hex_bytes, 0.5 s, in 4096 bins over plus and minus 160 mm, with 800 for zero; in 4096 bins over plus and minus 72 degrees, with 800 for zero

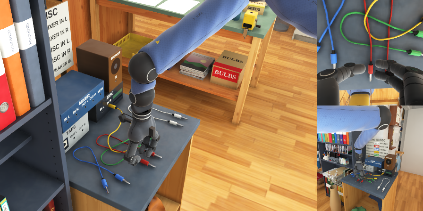R -6 848 838, 2 100 -1, 55 0 84, 21, tips 0 -23 159, 15 21 160, -15 21 160. Base. Camera 873, 4 60 80, 100 -7 0

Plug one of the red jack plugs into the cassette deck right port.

7F77EC8F58007FE7D2DC0800800800800800800800800800800800800
